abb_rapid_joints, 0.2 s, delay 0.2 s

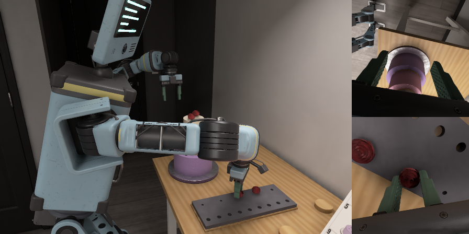R joints 114 38 -118 92 95 -66 96, 516 -233 903, 0 0 -100, -70 -71 0, 30. L joints 130 64 -91 114 113 -96 -37, 403 287 1155, 0 -16 -99, 100 0 0, 70. Torso joints 473. Base. Camera 72 -913 1478, 27 91 -33, 96 -29 -1
T_ROB_R: MoveAbsJ [114.5,37.7,-118.3,91.7,95.2,-65.9,96.1], vmax, fine, tool0;
T_ROB_R: g_MoveTo 29.6;
T_ROB_L: MoveAbsJ [130.3,63.7,-91.2,113.9,113.1,-96.1,-36.6], vmax, fine, tool0;
T_ROB_L: g_MoveTo 70.0;
Set_torso [473.5];
Set_base [0.0,0.0,0.0];

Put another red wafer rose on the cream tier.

T_ROB_R: MoveAbsJ [119.2,38.1,-117.8,94.8,98.0,-69.1,97.5], vmax, fine, tool0;
T_ROB_R: g_MoveTo 27.7;
T_ROB_L: MoveAbsJ [130.3,63.7,-91.2,114.0,113.1,-96.1,-36.6], vmax, fine, tool0;
Set_base [-0.1,0.1,0.0];
